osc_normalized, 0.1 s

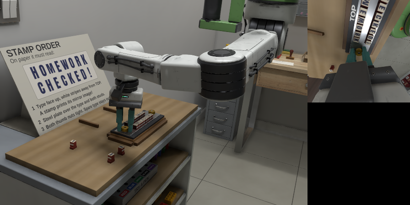R 654 247 62, 0 0 -100, -91 -42 0, 23. Base. Camera 184 1010 487, 42 -84 -35, -88 -47 7

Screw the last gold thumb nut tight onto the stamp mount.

[0.000, 0.000, 0.000, 0.000, 0.000, -0.341, 0.74, 0.000, 0.000, 0.000]
